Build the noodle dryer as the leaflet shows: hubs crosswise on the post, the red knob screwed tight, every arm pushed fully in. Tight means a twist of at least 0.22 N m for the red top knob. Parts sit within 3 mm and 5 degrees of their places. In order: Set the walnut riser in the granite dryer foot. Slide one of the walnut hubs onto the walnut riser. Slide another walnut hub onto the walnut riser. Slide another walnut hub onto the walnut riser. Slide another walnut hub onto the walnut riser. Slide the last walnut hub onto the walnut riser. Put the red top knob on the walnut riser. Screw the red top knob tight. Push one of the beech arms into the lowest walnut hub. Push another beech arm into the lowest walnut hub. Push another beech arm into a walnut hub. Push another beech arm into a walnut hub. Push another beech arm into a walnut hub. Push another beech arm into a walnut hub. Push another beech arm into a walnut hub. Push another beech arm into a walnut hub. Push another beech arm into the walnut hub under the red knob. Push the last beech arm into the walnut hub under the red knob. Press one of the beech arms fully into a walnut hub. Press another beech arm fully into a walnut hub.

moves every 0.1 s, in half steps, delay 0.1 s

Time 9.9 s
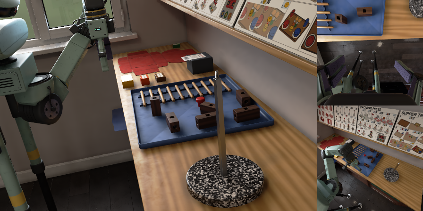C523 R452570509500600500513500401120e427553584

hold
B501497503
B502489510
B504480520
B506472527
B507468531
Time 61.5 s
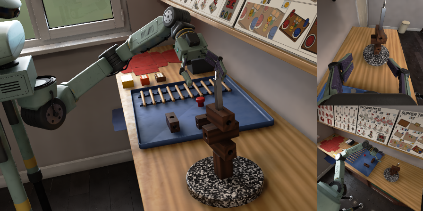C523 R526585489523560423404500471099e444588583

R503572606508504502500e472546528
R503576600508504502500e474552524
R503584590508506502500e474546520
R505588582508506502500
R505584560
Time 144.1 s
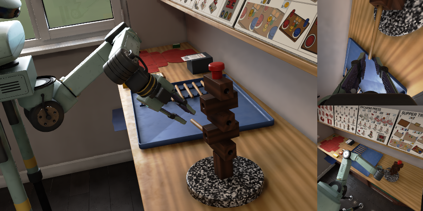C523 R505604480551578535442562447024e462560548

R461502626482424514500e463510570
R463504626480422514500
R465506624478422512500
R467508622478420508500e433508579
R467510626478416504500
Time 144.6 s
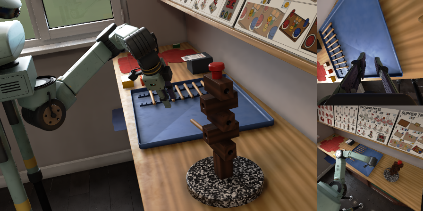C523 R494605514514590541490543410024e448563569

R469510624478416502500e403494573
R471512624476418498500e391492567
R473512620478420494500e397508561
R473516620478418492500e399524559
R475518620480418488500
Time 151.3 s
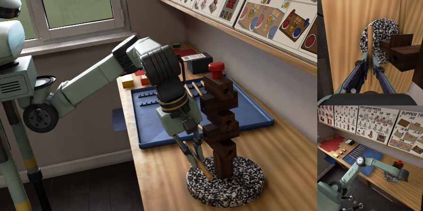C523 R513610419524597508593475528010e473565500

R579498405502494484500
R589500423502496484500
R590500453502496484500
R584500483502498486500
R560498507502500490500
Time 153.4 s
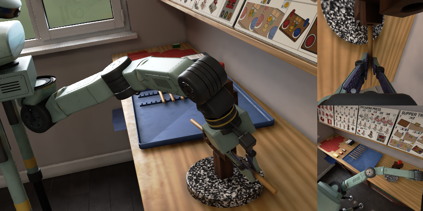C523 R538610408536593513587462531010e469571475

R496500512
R496500510
R498500512
R496500510502500500500
R496500512
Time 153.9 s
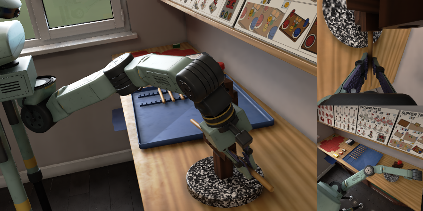C523 R537610411536592513587462531010e470570479

R496500512
R496500512
R496502510
R496502510
R496500510502500502500
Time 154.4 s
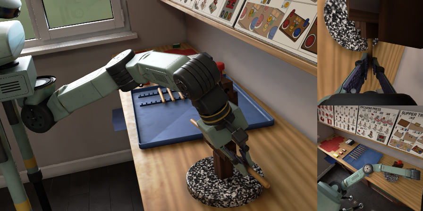C523 R536610414536592514587462530010e471569484

R498502506504500502500
R500504502504500502500
hold
R500502502502500500500
hold
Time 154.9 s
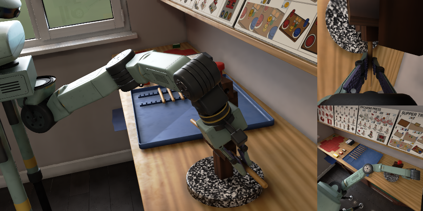C523 R535610415535592516588462529010e471569483

hold
R502500500
hold
hold
R502500500500502500514
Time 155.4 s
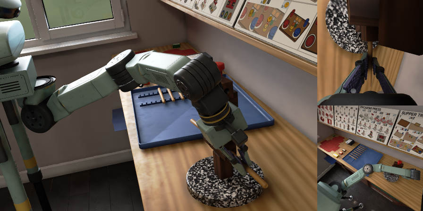C523 R535610415535592516588462530010e471569483

hold
R500502502
R498502500
hold
hold
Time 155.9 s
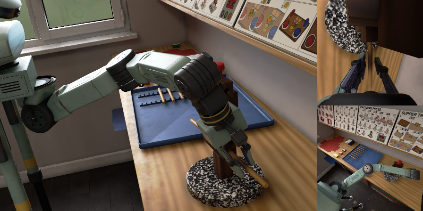C523 R536610415535592516588462529024e471569483

hold
hold
R496486498
R488472496
R478468494
R466472498500502502500
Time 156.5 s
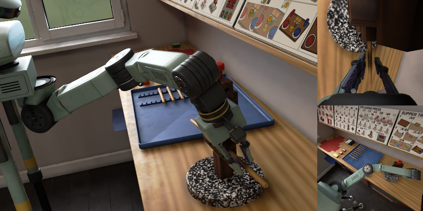C523 R534607414535592516588462529024e470567483

R444476510498504506500
R420476523496508510500
R406478547494512514500
R405484569494514518500
R417492591496514518500e515504616
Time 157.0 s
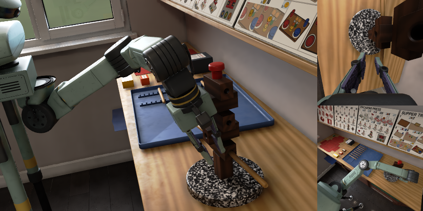C523 R515600421529595510592469523024e471559502

R431496609498512518500e515524620
R451500618500508518500e503522618
R461500624500506516500e491516620
R469502624500506514500
R475506628502506512500e467510618
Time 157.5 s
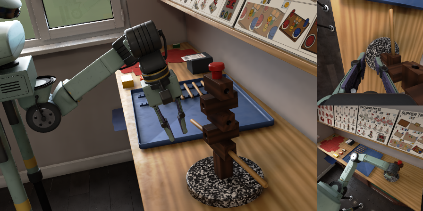C523 R499599450517598505597482515024e470564536

R481508628502504510500e457510612
R485508628502502510500
R487508628502502510500
R489510628502502508500
R491510626500502506500e431520593
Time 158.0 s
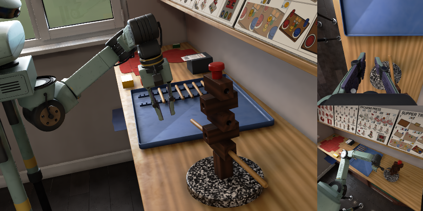C523 R494602485510599505599489511024e456570565

R491512630500500506500e407498591
R491512628e407502579
R493514628502500504500e405504569
R493516628500500504500e405504559
R493516628e408512553
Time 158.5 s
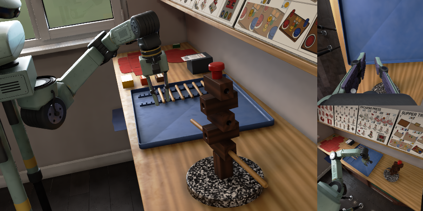C523 R491605519506600505599493511024e431571586

R493518626e408506543
R495520628500498500500e414512535
R495522628e420514529
R495524626498498500500e422508521
R495524624e432512517
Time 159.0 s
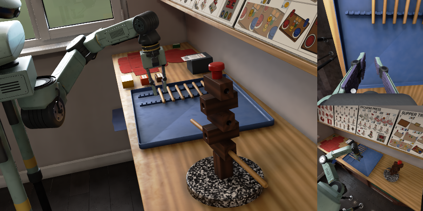C523 R489611554506600503599494512024e407575595

R495528622500498498500
R497534618500498496500
R497540616e454512508
R497544600500500498500e460504504
R497542578500500498500e476512504
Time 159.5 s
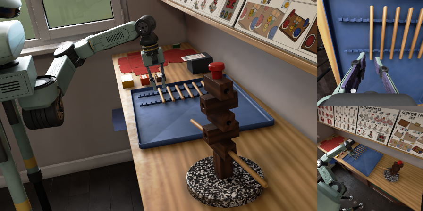C523 R487620586507600502599492513024e395580598

R500536550e488522506
R502522522e496516504
R502512508e498508502
hold
hold
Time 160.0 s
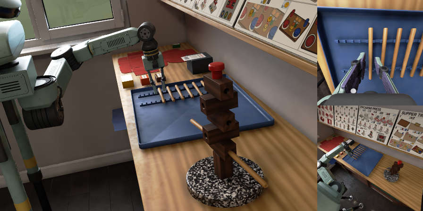C523 R487627596508600501599492513024e393584599

hold
R504514498
R504528498
R504534498
R502528498
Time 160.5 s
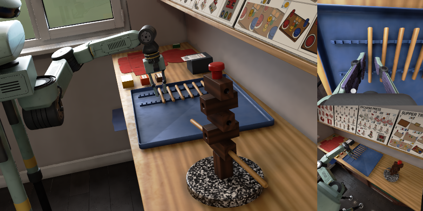C523 R487631596508600501599492513024e393586599

R502516500
R500504500
hold
R500500500500500500476
R500500500
